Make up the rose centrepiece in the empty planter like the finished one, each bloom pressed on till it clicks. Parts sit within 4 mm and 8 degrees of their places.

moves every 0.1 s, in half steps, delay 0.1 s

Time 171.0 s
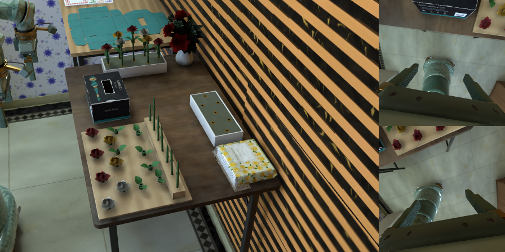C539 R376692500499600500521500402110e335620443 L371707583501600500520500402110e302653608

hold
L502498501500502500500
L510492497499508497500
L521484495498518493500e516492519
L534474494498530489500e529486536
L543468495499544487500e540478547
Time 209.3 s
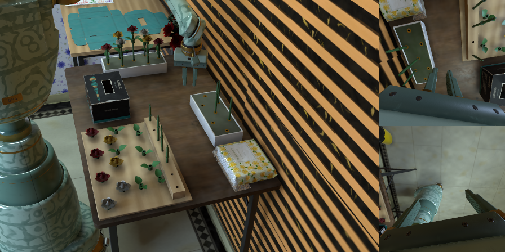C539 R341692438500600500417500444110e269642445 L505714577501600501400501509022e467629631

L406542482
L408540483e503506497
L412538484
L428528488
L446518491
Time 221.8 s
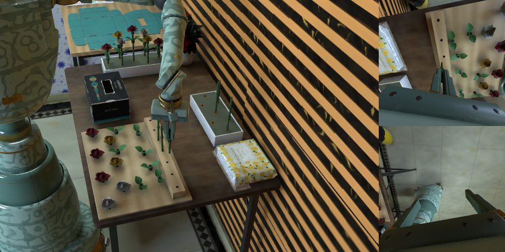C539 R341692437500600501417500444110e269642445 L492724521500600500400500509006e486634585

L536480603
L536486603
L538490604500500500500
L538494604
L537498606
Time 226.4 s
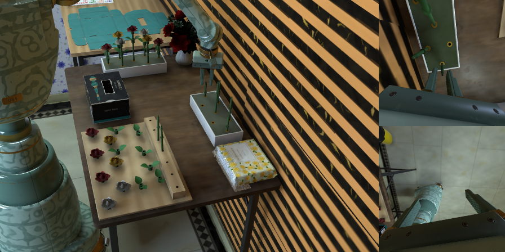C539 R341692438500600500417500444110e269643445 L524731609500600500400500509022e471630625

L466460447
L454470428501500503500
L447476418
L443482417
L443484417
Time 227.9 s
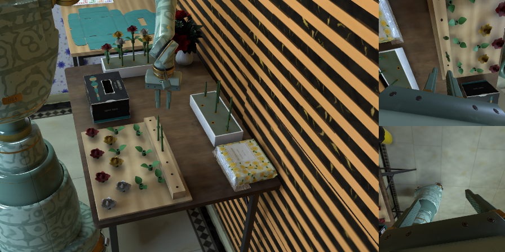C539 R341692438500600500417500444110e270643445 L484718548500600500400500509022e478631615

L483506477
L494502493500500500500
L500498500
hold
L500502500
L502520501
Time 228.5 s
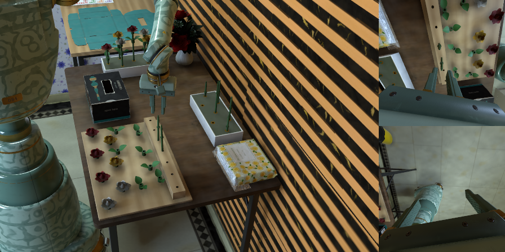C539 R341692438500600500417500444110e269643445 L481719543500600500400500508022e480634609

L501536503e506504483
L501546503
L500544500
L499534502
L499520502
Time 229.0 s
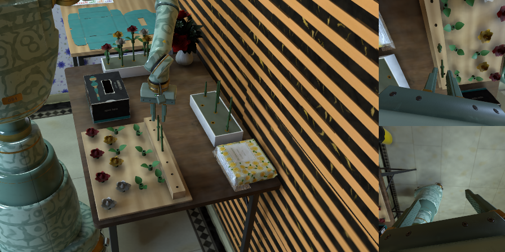C539 R341692438500600500417500444110e269643445 L482728543500600500400500508022e482635606

L500510500
L500506500
hold
hold
L500498500500500500478
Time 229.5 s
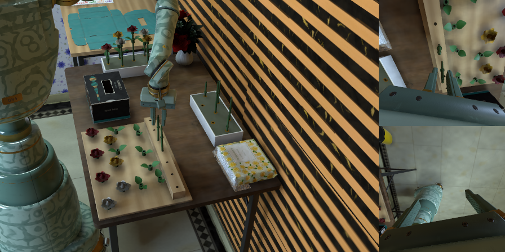C539 R341692438500600500417500444110e269643445 L482731543500600500400500508022e482637604

hold
hold
hold
hold
hold
L499486502
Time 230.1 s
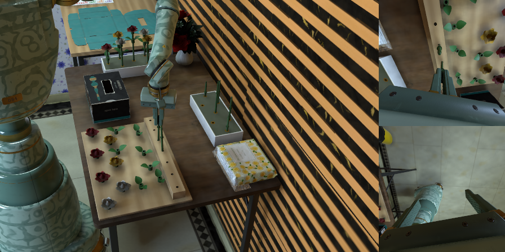C539 R341692438500600500417500444110e269643445 L482731543500600500400500508006e482637604

L500468500
L498452499
L503444503
L529448513
L559456526
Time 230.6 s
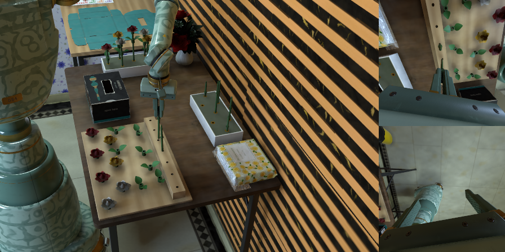C539 R341692438500600500417500444110e269643445 L483720544500600500400500508006e481634608

L582470537
L595482544
L602492547
L603498549
L602504547
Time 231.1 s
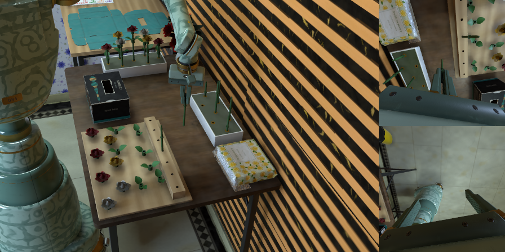C539 R341692438500600500417500444110e269643445 L506715555499600500400499508006e478630615

L598508545
L582510537
L560512529
L531508514
L511502504
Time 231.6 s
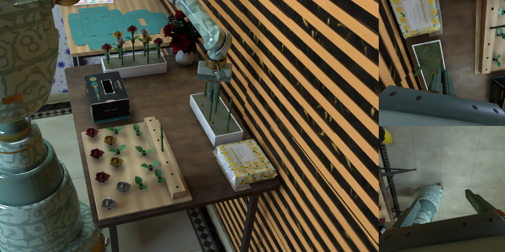C539 R341692438500600500417500444110e269643445 L527717565499600500400499508006e480632611

hold
hold
L505506508498498499500
L511510517
L508512514
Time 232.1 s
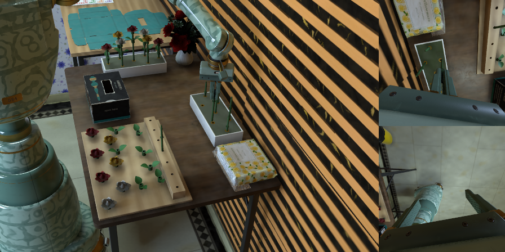C539 R341692437500600500417500444110e269643445 L529718566500600500400500508006e480632610

L502510505
L500512500
L500514500
L499510502
hold
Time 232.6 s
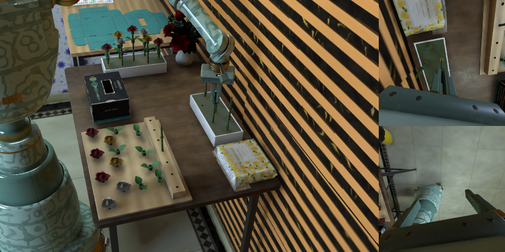C539 R341692438500600500417500444110e269643445 L530722567500600500400500508006e480633609

hold
hold
hold
L500514500
L500530500
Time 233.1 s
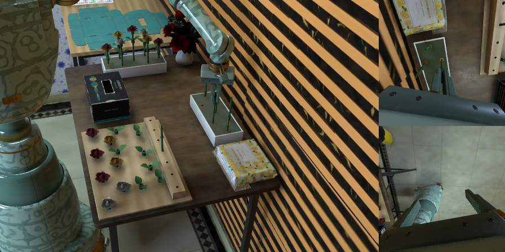C539 R341692438500600500417500444110e269643445 L530722567500600499400500508006e480634609

L500536500
L500532500
L500520500
L499508502501500498516
hold
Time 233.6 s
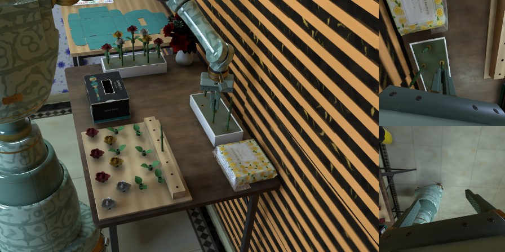C539 R341692438500600500417500444110e269643445 L530730567500600500400500508006e481637606

L500500500500500500500
hold
hold
hold
hold
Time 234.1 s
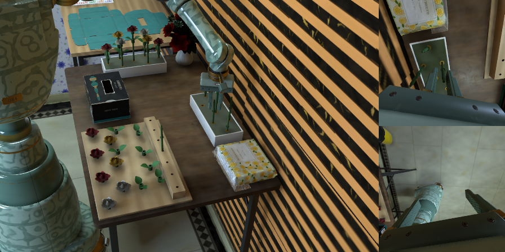C539 R341692438500600500417500444110e269643445 L530730567500600500400500508022e481637606

hold
hold
hold
L499484502
L499468502
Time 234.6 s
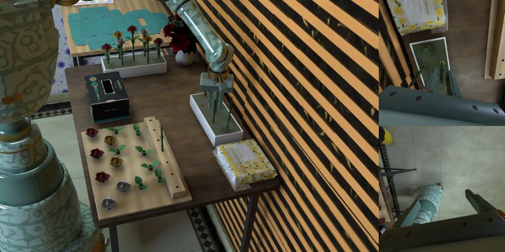C539 R341692438500600500417500444110e269643445 L530730567500600500400500508022e481637606

L498452499
L493446495
L477452481
L455464462
L435476444
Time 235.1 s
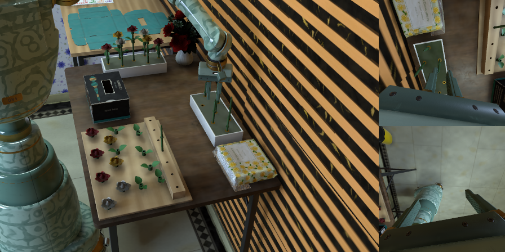C539 R341692438500600500417500444110e270643445 L526717564501600500400501508022e480632611

L425486438
L421494432501502503500
L418500433e510502480
L418504433e513500471
L421504432e513504464
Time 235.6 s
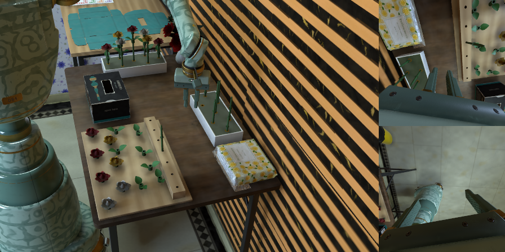C539 R341692438500600500417500444110e269643445 L506715547500600500400500508022e480632610

L422506435
L425512438
L440514450
L456516464
L477510481
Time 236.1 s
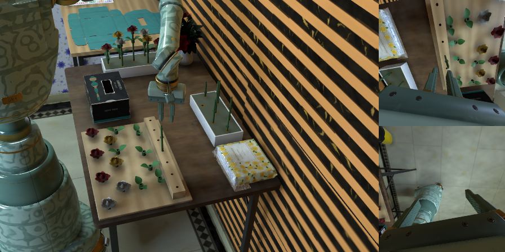C539 R341692437500600500417500444110e269642445 L489717532500600500400500508022e484635599

hold
L500500500
hold
L499502502
L499518504
L498536506
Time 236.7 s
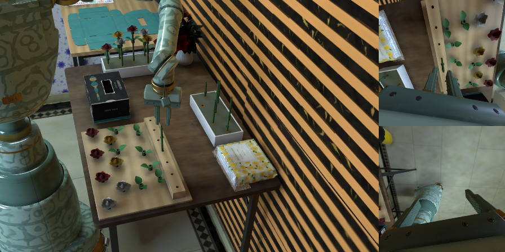C539 R341692438500600500417500444110e269642445 L486719529500600500400500508022e484636596

L499544504
L499544502
L499534502
L499520502
L500510500
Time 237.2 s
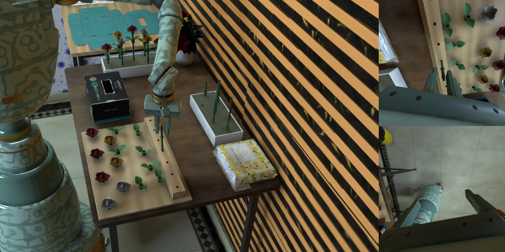C539 R341692438500600500417500444110e269642445 L486730530500600500400500508022e484640594

hold
hold
L499500502500500500478
hold
hold
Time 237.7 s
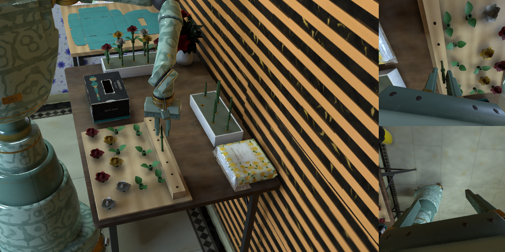C539 R341692438500600500417500444110e269642445 L486731530500600500400500508008e484640593

hold
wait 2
L498484499
L498468499
L498452499
L502444505
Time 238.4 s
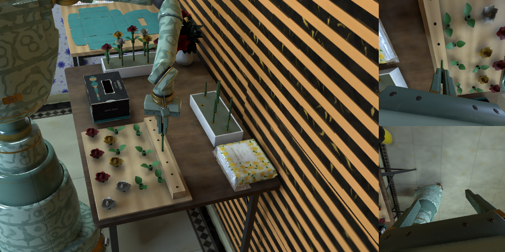C539 R341692438500600500417500444110e269642445 L486728530500600500400500509006e484639594

L516448527
L531460554
L544472576
L551482585
L554488590
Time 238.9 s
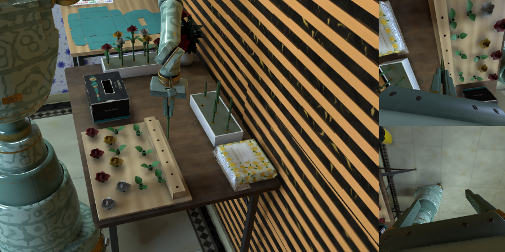C539 R341692438500600500417500444110e269642445 L492716540500600500400500509006e481633606

L554492590
L553496592
L555500593503500499500
L556500591
L554502590e479494535
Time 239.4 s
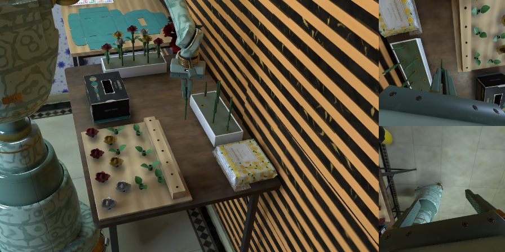C539 R341692438500600500417500444110e269642445 L506715565500600501400500509006e474628621

L554506590e483498528
L551508587e486498520
L541508573
L530508552
L516504527
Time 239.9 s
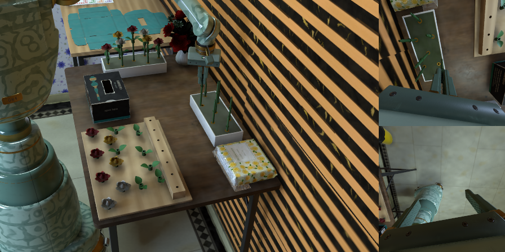C539 R341692438500600500417500444110e269643445 L519716588499600501400499509006e470627627

hold
L499500502
hold
hold
L497504509
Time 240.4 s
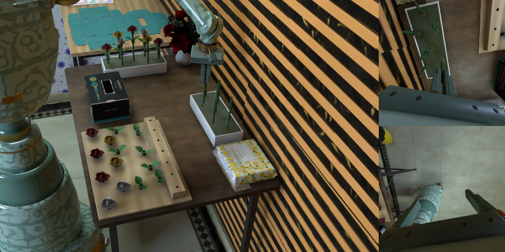C539 R341692438500600500417500444110e269643445 L521717591500600501400500509006e470627627

L494510517
L495514513
L498512506
L500514500
L500514500
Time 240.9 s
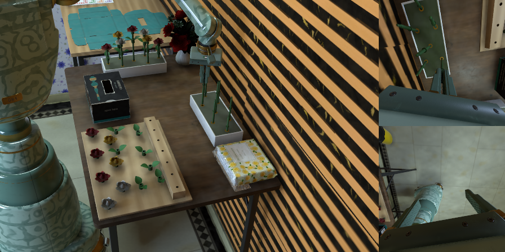C539 R341692438500600500417500444110e269643445 L521720594500600501400500509006e469627628

L500510500
hold
hold
hold
L500514500
